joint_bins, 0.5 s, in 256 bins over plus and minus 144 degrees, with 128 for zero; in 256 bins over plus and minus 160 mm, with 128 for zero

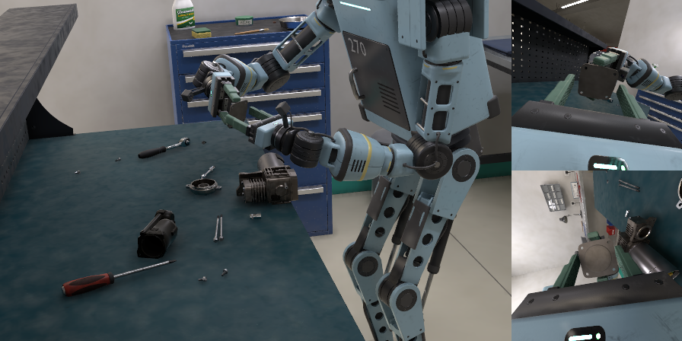R joints 52 31 -42 97 -70 58 19, 465 -25 199, -3 97 -24, 14 -23 -96, 65. L joints 13 -4 -10 107 -87 49 -84, 450 0 191, 49 -83 26, -86 -51 -1, 78. Torso joints 480. Base. Camera 976 1715 697, -29 -89 -34, -94 32 -5

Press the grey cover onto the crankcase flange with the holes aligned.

128 128 128 128 128 128 128 127 128 128 128 128 128 128 128 181 128 128 128 128
